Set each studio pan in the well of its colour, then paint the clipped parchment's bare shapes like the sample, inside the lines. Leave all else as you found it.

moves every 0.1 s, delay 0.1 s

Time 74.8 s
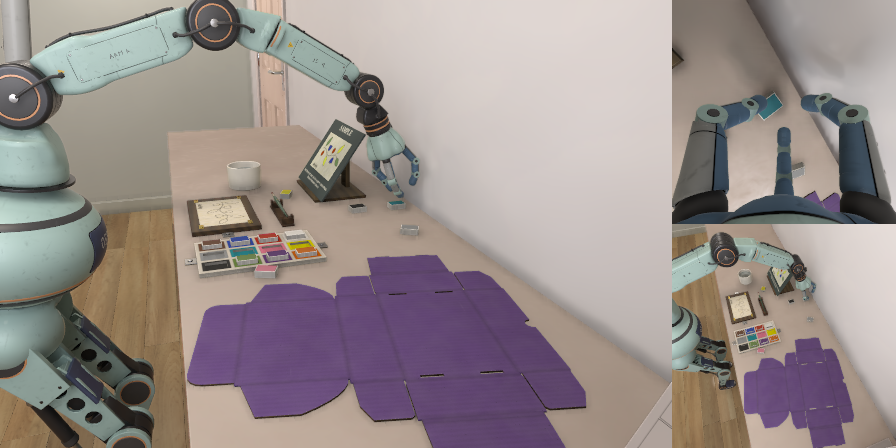C521 R537596558537592511570480431045t500470647i527515646m474515647e438503527

R500501500
hold
hold
hold
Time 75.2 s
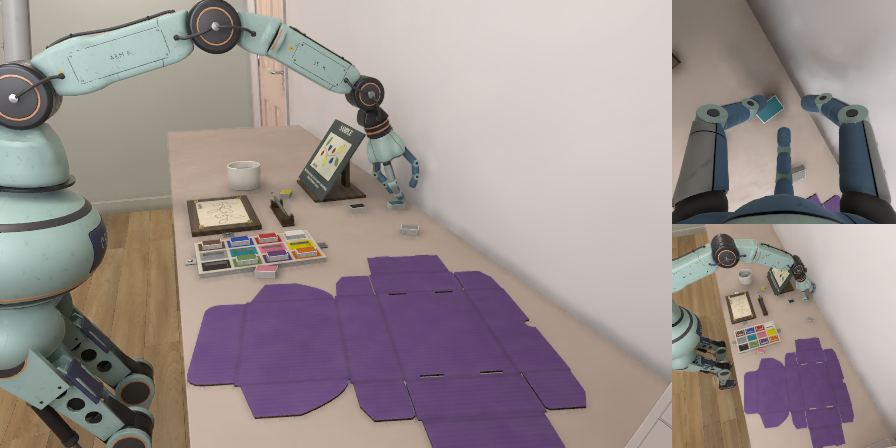C521 R537596558537592511570480431045t500470647i527515646m474515647e438503527

R499505500
R499511501
R499515501
R499514501
R499510501
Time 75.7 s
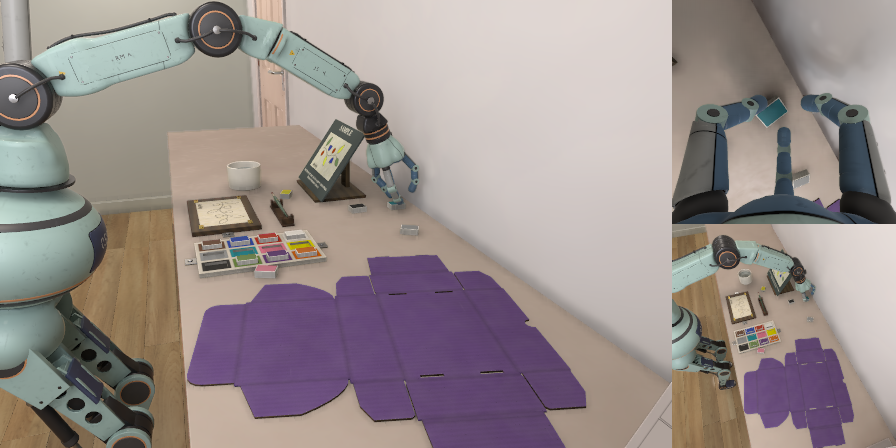C521 R537601558537592511570480431045t500470647i527515646m474515647e439506527

R500507500
hold
hold
hold
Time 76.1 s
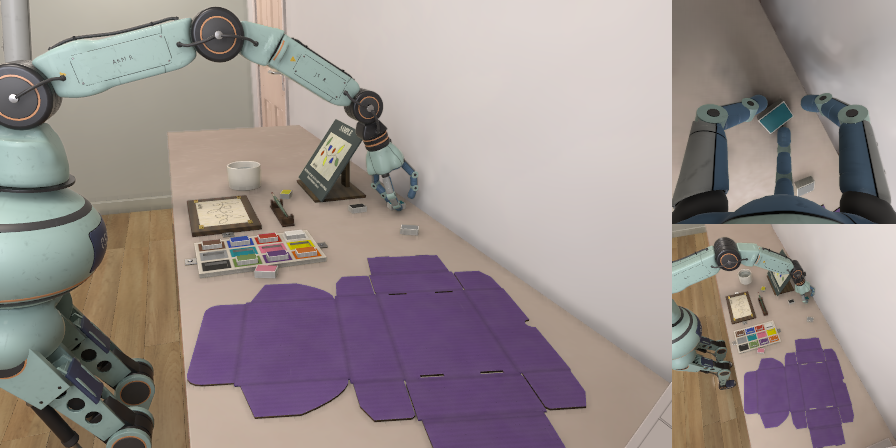C521 R536604558537592511570480431045t500470647i527515646m474515647e439507527

hold
Rt500505500i495497500m504497500
Ri491495500
Rt500505500i496498500m504497500
Rt500505500i496498500m505498500
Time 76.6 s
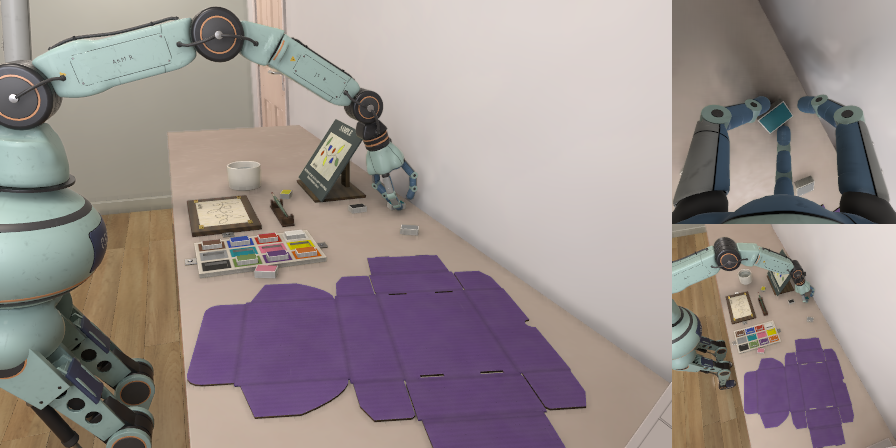C521 R536604558537592511570480431034t500474647i521512647m477513647e439507527

Rt500505500i497498500m505498500
Rt500502499i496498499m503499499
Rt500504498i493496497m506496497
Rt500504498
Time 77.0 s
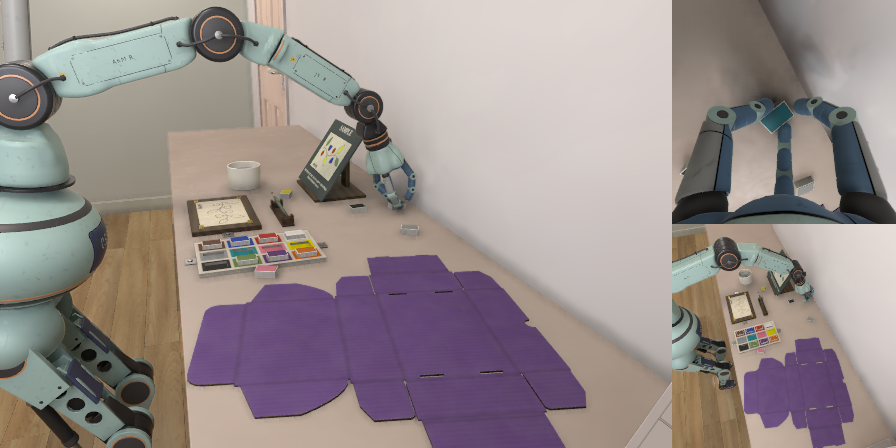C521 R536604558537592511570480431027t500477646i517510646m481512646e439507527

Rt500505498i495497498
R500496500
R499491499m504495499
R496484492t500504499
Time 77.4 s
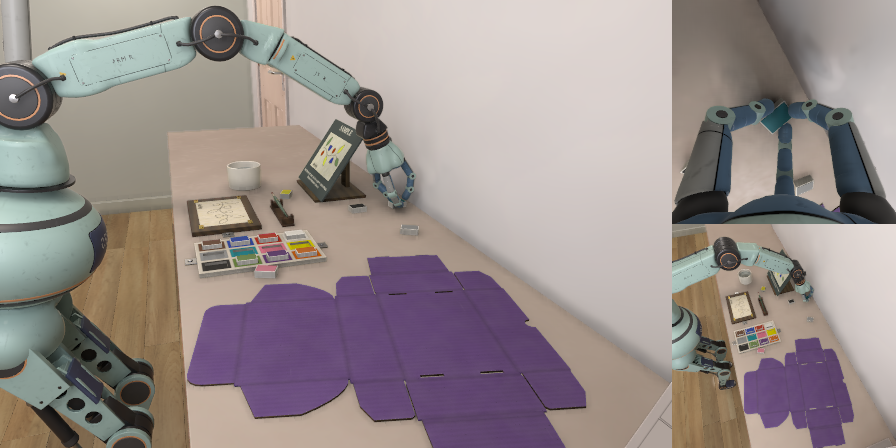C521 R536602558537592511570480431022t500478646i512507644m482512646e438506527

R493479482
R488479468
R482485457
R480491452m503494497
